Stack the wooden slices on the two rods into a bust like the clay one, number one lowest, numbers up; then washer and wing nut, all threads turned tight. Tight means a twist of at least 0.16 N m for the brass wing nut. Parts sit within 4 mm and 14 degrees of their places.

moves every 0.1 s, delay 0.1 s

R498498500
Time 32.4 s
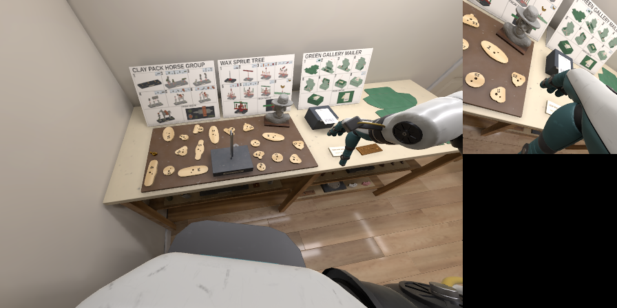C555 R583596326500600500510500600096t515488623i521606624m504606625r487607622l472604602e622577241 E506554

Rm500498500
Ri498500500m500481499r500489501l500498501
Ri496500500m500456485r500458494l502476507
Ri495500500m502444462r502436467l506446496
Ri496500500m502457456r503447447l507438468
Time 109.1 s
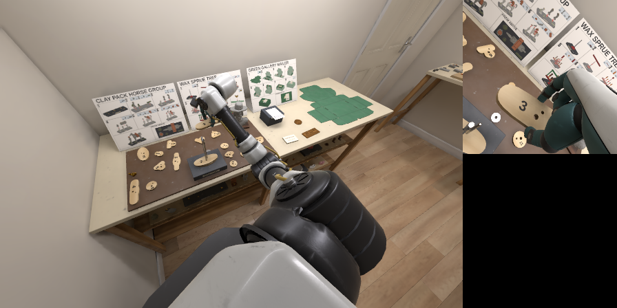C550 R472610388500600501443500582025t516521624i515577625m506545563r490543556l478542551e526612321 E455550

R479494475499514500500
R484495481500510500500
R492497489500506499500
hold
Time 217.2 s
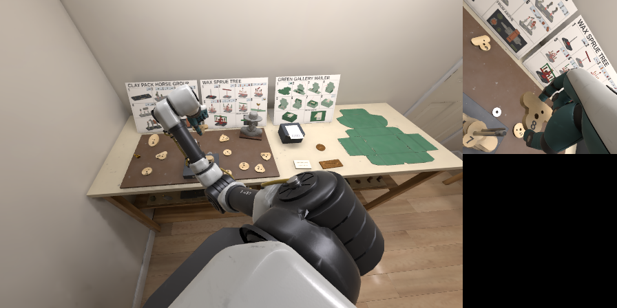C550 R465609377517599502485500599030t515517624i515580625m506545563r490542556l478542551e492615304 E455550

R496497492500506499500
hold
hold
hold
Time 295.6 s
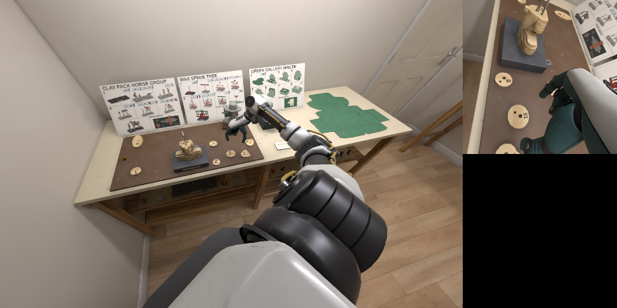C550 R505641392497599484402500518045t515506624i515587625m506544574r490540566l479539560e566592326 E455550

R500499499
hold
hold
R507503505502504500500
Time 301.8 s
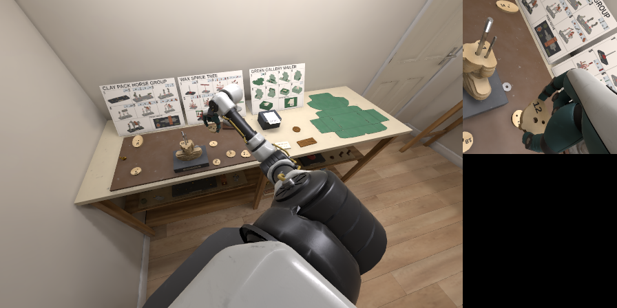C550 R472622396500600500419500558034t515513624i515581625m506545563r490542556l478542551e533609325 E455550

R454470487
R455473486
R456476484
R463482484
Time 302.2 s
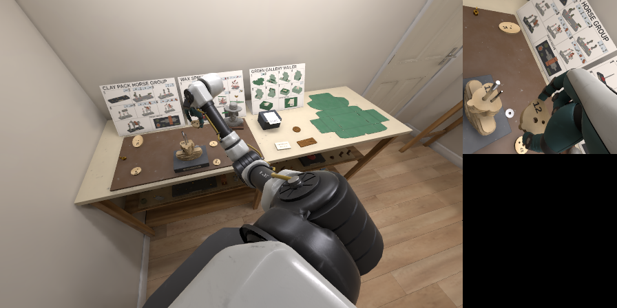C550 R456612392500600500419500558034t515513624i515581625m506545563r490542556l478542551e515608324 E455550

R474489486500501500500
R486494491
hold
R500498498
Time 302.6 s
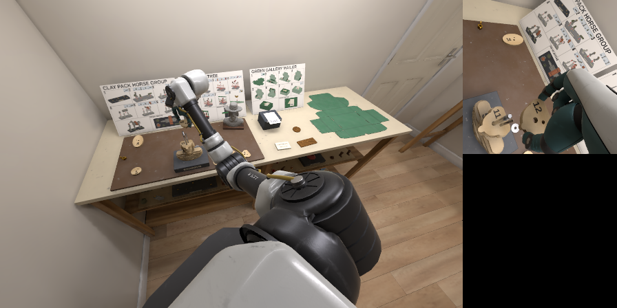C550 R447608388500600500419500559034t515513624i515581625m506545563r490542556l478542551e502607321 E455550

hold
hold
hold
R496499490500499500500
R492500482
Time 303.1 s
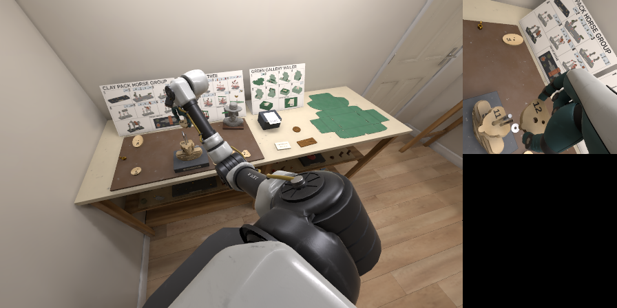C550 R447609387500600499419500559034t515513624i515581625m506545563r490542556l478542551e501607321 E455550

R490503479
R492505483501499500500
R496506489
R498504495
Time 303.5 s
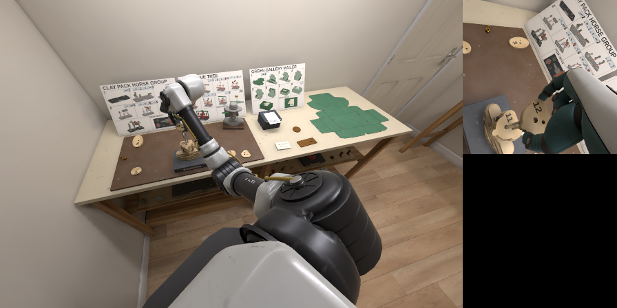C550 R443611381500600500418500557034t515513624i515581625m506545563r490542556l478542551e498610315 E455550

R500502499
R500502499
R500502499
R500502498
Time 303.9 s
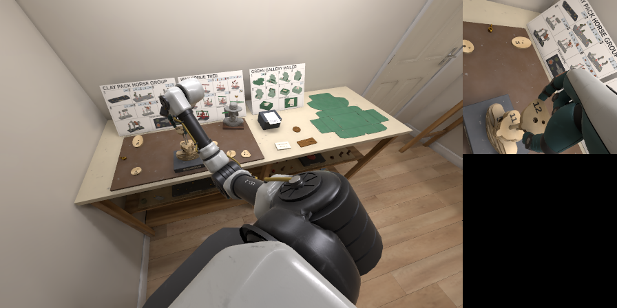C550 R443612380500600500418500557034t515513624i515581625m506545563r490542556l478542551e499611315 E455550

hold
hold
hold
R500504499497500502500t500509499i501490499r500501499
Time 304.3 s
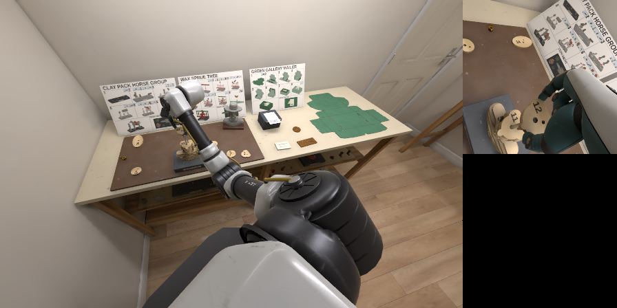C550 R443613380500600500418500557034t515513624i515581625m506545563r490542556l478542551e499611314 E455550

R501509500494500504500t500508499i501492499
R502509501491500507500t500507500i501493500r500501500
R502503501488500509500t500506500m500500501r500500501
R502500501486500510500i500494500m500499502r500500502l500500501
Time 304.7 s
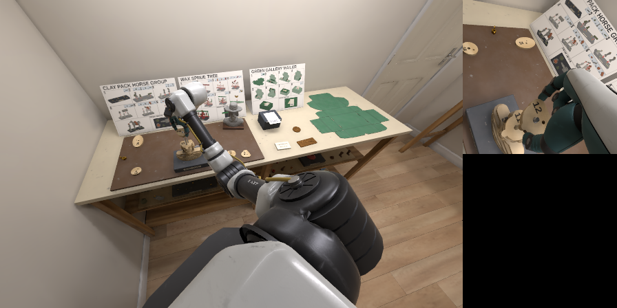C550 R443616381493599491418500557035t515513624i515581625m506545563r490543556l478542551e506611318 E455550

R502499501486500510500t500506500i500494500r500499502
R501499501486500510500t501505500i500495500m500499502l501499502
R501499501486501510500m500500502r500499502
R502499501486501510500m500500502
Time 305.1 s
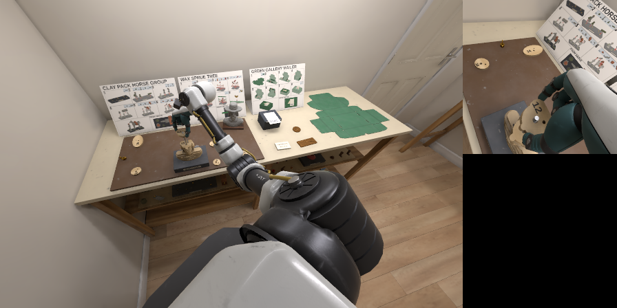C550 R443617381480594471418500557035t515512625i515581626m506544565r490542558l478541553e514609323 E455550

R502499500488500509500l500500501
R500499498498500502500m500500501r500500501
R499497497508500495500
R498497496509500494500t499505499m500500501
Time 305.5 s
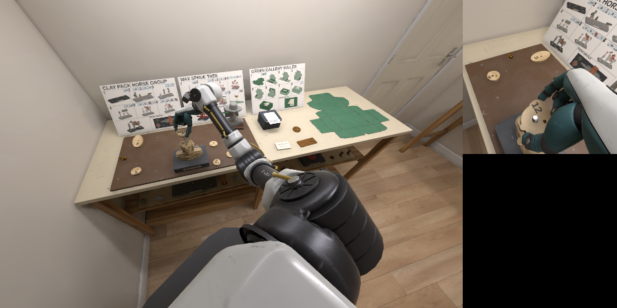C550 R443617381473588461418500557035t516513625i515581626m506544567r490541559l478541554e517607325 E455550

R499497497505500497500
hold
Rt501505500l501500501
hold
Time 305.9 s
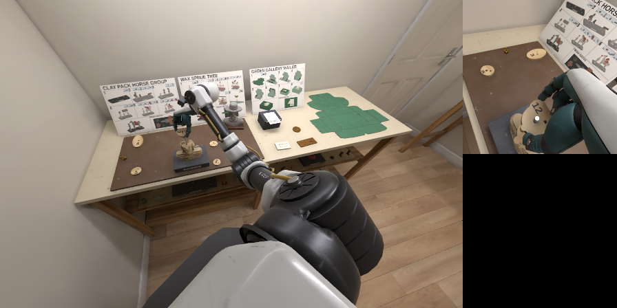C550 R443617381478592469418500557035t514513624i515581626m506544568r490541560l478541554e515609324 E455550

hold
R499499497506501495500
R498501496511502492500
R498502496509502494500
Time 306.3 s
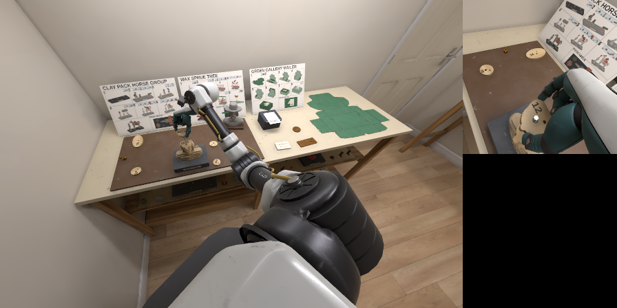C550 R443617380481594473419500558035t516512625i515581626m506544568r490541560l479541555e511610321 E455550

R500503498503501498500
R501504500499500501500
R501505500497500501500
R501503499498500501500
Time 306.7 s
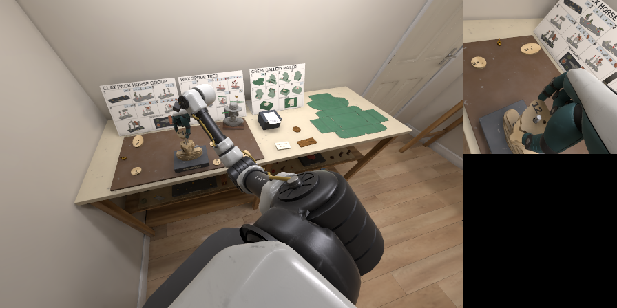C550 R443619381483596478419500559035t515512625i515581626m506544568r490541560l479541555e511611320 E455550

hold
hold
hold
hold
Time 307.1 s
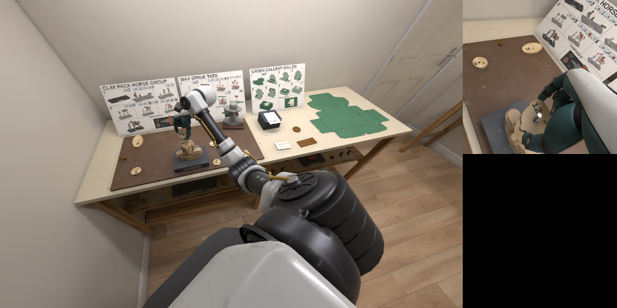C550 R444620381482595476419500559035t515512625i515581626m506544568r490541560l479541555e512611320 E455550

R500502499498500502500t500507499i501494499
R500506500495500504500t500512499i501489499m500500499r500500499l500500499
R501510500492500506500t500513499i501488499m500500497r500501498l500500498
R501513500492500506500r500501497
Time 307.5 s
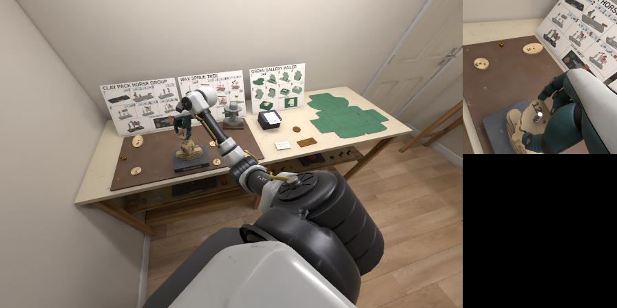C550 R443621381480594473419500559034t515513624i515581625m506544568r490541560l479541555e514611321 E455550

R501519499495500504500m500500497l500501498
R500524499m500501498r500501498l500501498
R500522498
R500515498t501509499i501491499
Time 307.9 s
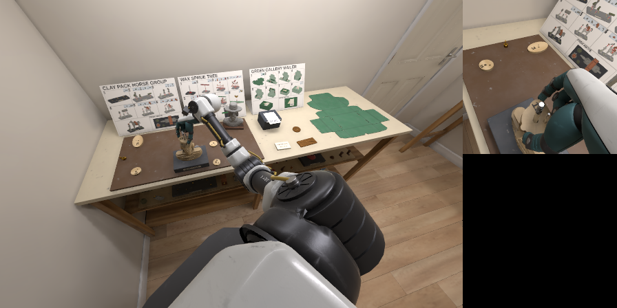C550 R443630381475591466419500559034t515513625i515580626m506545564r490543557l478542552e517613320 E455550

R500506499t500503500i500497500m500499500l500500501
Rt500499500i500501500m500499501r500499501
Rt500497500i500503500
Rt500495500i500505500
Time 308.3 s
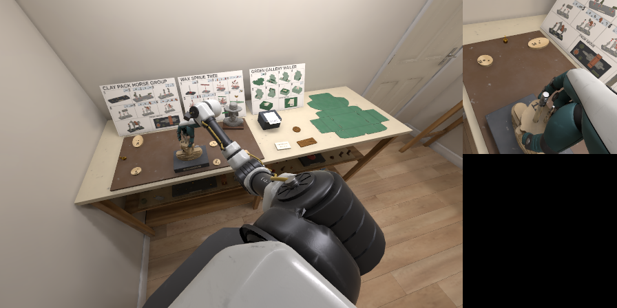C550 R443633381475591466419500559037t515512625i515582626m506544564r490542557l478542552e517613320 E455550

hold
Rm500500502r500500502l500499501
Rm500499506l501498503
Rm500499507r500497504l500500503
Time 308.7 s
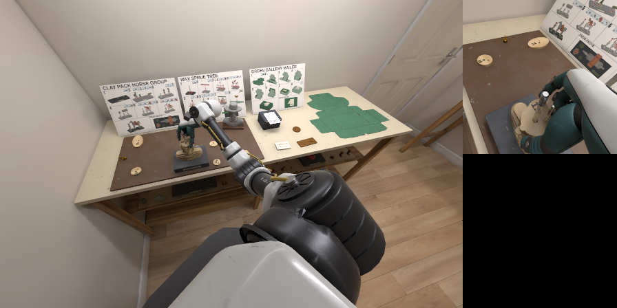C550 R444633381475591466419500559042t515508625i515586626m506544566r490542559l478541554e517613319 E455550

Rm500500506r500497504l501499505
R500498498m500500502r500498504
Rm500500503
Rm500500502
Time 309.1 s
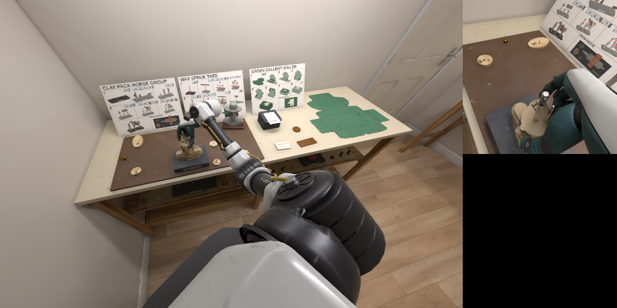C550 R443633381475591466419500559042t515507625i515586626m506543573r490539564l479540558e517613319 E455550

Rm500500502r500501501
R502494501t500501500i500499500r500501502l500500501
R506488507t500506500i500495500m500500499r500501501l501500500
R512484513501503500500t500510500i500490500m500500497r500501498l500500497
R520486516502508499500t500512499i500489499r500500497l501500497
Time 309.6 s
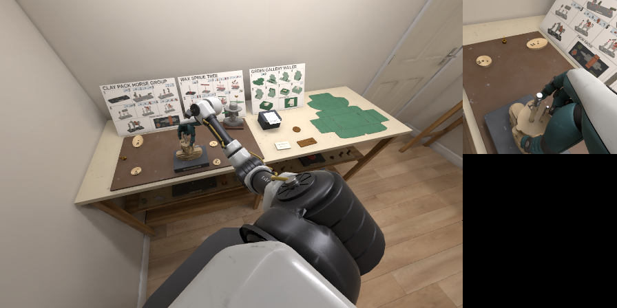C550 R446630384475591466420500560035t515512625i515582626m506543572r490540565l479540558e519611322 E455550

R524491514502513498500t500501500i500499500m500500502r500500501l500499501
R524497508503517497500t500495500i500505500
R522501503503518497500l500500502
R520503500503519497500l500500501
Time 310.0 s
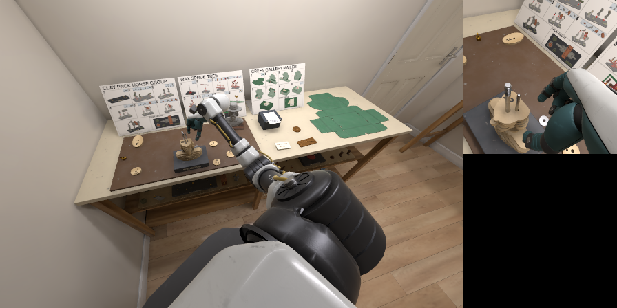C550 R455629388471593475434500575035t515512625i515581626m506543574r490540565l479539559e527613320 E455550

R521503500503519497500
R521504500502519496500i500501500
R521505499502518496500
R521507498502518496500
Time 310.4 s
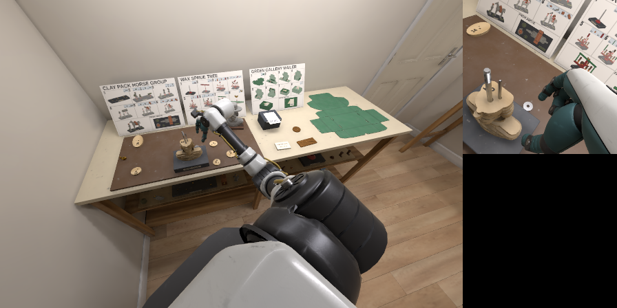C550 R463631390471595486456500590037t515511625i515583626m506543574r490540566l479539559e534617315 E455550

R523508498502519496500
R526509498501519496500
R528510498501519495500
R531513499501519495500
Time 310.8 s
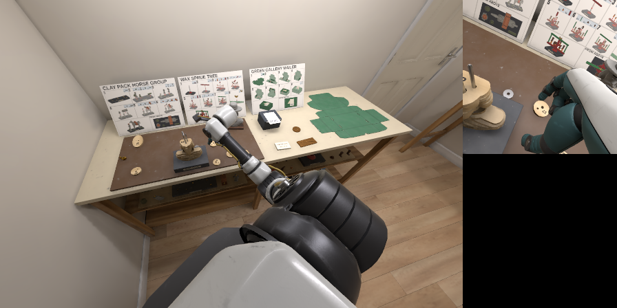C550 R474635390473596495481500598037t515511625i515583626m506543574r490540566l479539559e539620310 E455550

R533514499501519496500
R536515499500519496500
R537515499500519495500
R536515499500518495500
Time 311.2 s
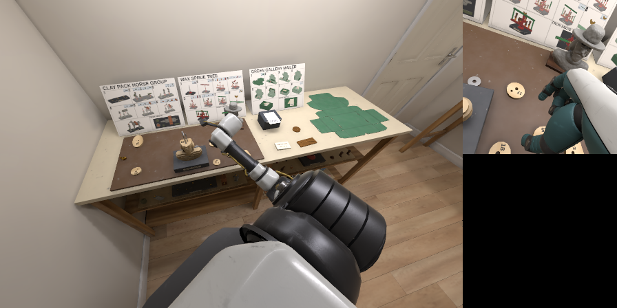C550 R486641390477597501505500600037t515511625i515583626m506543574r490540566l479539559e545621307 E455550

R535515498500519495500
R533513498499519496500
R530510498499519496500
R525508498499519496500
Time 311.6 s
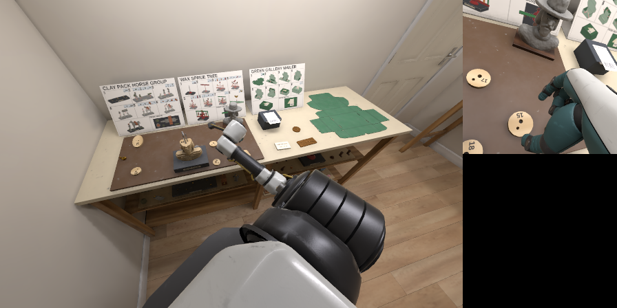C550 R500647390484599505530500595037t515511625i515583626m506543574r490540566l479539559e551621304 E455550

R522507497498519495500
R519505498498519496500
R517503498498519496500
R516502498498519496500
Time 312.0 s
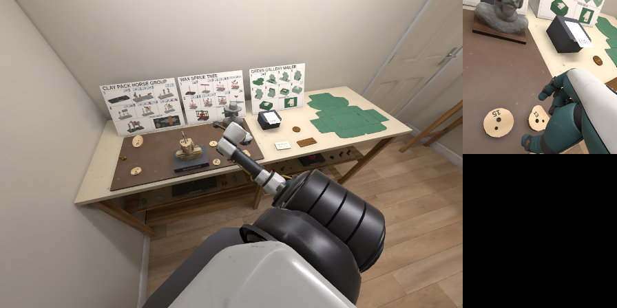C550 R511651389491599506557500582037t515511625i515583626m506543574r490540566l479539559e549622303 E455550

R515502497497519496500
R514502498497519497500
R513503498497518497500
R512504498497518497500
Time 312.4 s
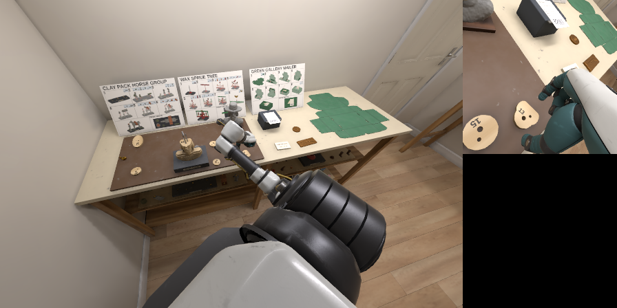C550 R516652389496600504574500567037t515511625i515583626m506543574r490540566l479539559e545622305 E455550

R510505497497516497500
R507506497498513498500
R505506498498509499500
hold
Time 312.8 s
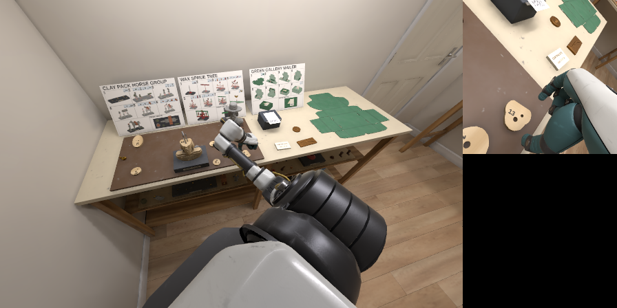C550 R520655388500600500587500549037t515511625i515583626m506543574r490540566l479539559e540622307 E455550

hold
hold
R497509504t500501500i500499500
R495519508
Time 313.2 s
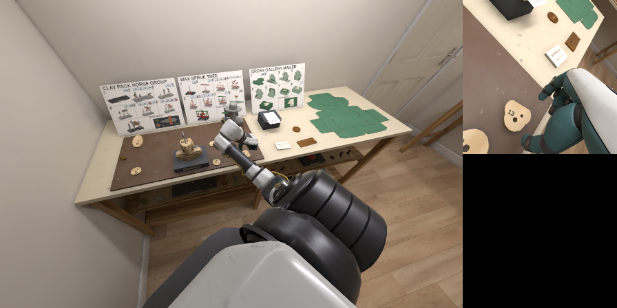C550 R520656389500600500588500548037t515511625i515583626m506543574r490540566l479539559e539622308 E455550

R495522507
R497518503
R499514500
R499512499
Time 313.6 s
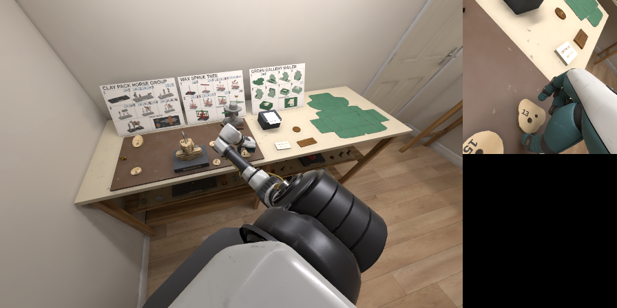C550 R519665391500600500588500548036t515511625i515582626m506543574r490540566l479539559e536623307 E455550

R500507499
hold
R500499499
Ri500501500
hold
Rt500504500i500495500
hold
Rt500504500
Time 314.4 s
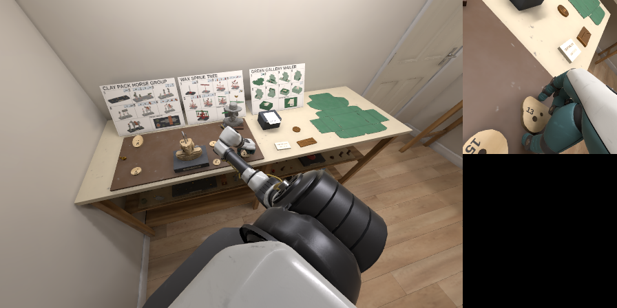C550 R519667391500600500587500548034t515512625i515581626m506543574r490540566l479539559e535623307 E455550

Rt500504500i500495500
Rt500504500i500495500
Rt500504500i500494500
Rt499500500i500499500
Rt500504499i501495499m500500499
Rt500509498i501490498m500500497r500500497l500501498
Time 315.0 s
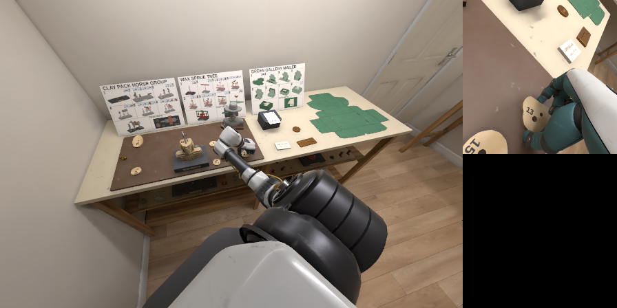C550 R519667391500600500587500548029t515516625i515577626m506543574r490540566l479539559e535623307 E455550

Rt500512498i501487498l501500497
R499494499m500500497
R499486499t500512499i501488498m500500497r500500497l501501497
R491476500501496500500t501512499m500500497l501500498
